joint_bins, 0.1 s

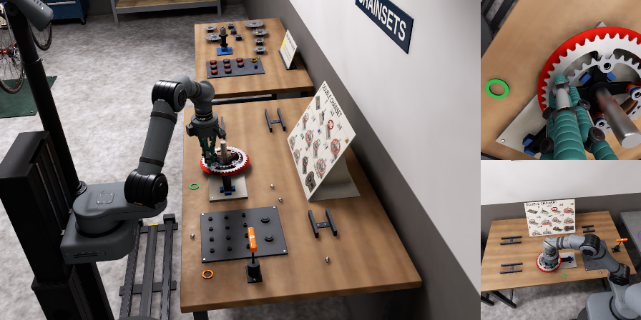R joints 0 -65 39 83 -18 67 -127, 396 387 54, 1 1 -100, 11 99 1, 12. Torso joints 722. Base. Camera 449 -1100 1070, 4 82 -57, 100 -8 -5

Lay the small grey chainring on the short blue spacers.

127 129 128 127 128 129 127 0 128 128 128 128
